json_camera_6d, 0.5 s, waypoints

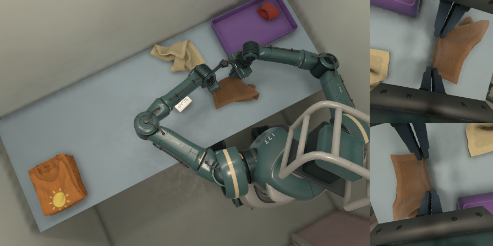R 219 -222 1241, -17 27 95, -46 -87 17, 4. L 133 -179 1235, 29 5 95, 45 87 -19, 5. Base. Camera 2061, 0 -13 -99
{"right": {"position": [0.219, -0.222, 1.241], "rotation": [-0.872, 0.408, -0.272, -0.461, -0.871, 0.169], "gripper": 0.004}, "left": {"position": [0.133, -0.179, 1.235], "rotation": [0.844, -0.483, -0.234, 0.449, 0.874, -0.185], "gripper": 0.005}, "base": [0.000, 0.000, 0.000]}

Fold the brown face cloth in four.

{"right": {"position": [0.203, -0.249, 1.261], "rotation": [-0.866, 0.420, -0.273, -0.461, -0.881, 0.109], "gripper": 0.000}, "left": {"position": [0.117, -0.206, 1.257], "rotation": [0.853, -0.466, -0.236, 0.449, 0.885, -0.125], "gripper": 0.000}, "base": [0.000, 0.000, 0.000]}
